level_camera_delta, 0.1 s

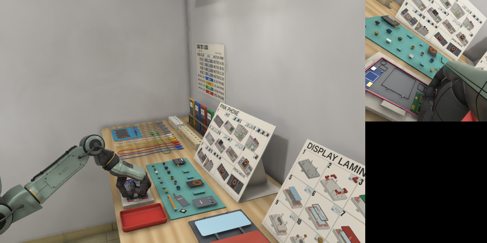R -204 585 981, 1 100 0, 98 -1 20, 1, tips 22 41 129, 24 71 131, 8 52 83, -13 50 73. Camera 603, -2 29 96, 100 5 0

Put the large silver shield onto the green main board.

R501501500501500499499t500501500i500499499m500500500r500500500
